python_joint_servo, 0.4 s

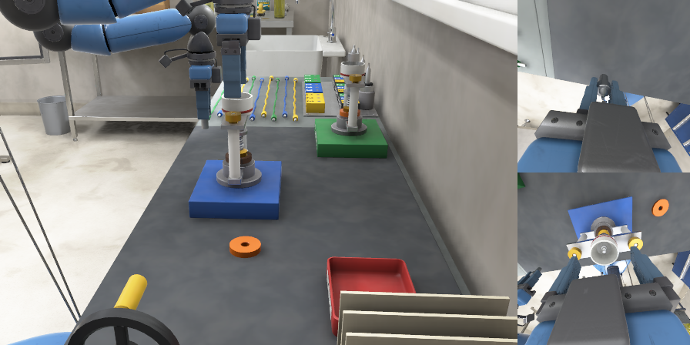R joints -23 39 69 0 -109 23, 607 4 1081, 0 0 -100, 0 -100 0, 94. L joints 15 11 87 0 -99 -13, 491 325 933, 0 0 -100, 3 -100 0, 25. Torso joints 831. Base. Camera 705 -886 1288, -6 92 -39, 100 6 -1
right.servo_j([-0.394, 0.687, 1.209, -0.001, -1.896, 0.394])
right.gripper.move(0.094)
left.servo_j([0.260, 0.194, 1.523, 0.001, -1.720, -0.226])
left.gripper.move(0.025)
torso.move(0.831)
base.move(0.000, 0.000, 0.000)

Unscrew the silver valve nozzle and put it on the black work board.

right.servo_j([-0.395, 0.685, 1.211, -0.001, -1.896, 0.394])
left.servo_j([0.271, 0.193, 1.427, 0.001, -1.620, -0.268])
left.gripper.move(0.016)
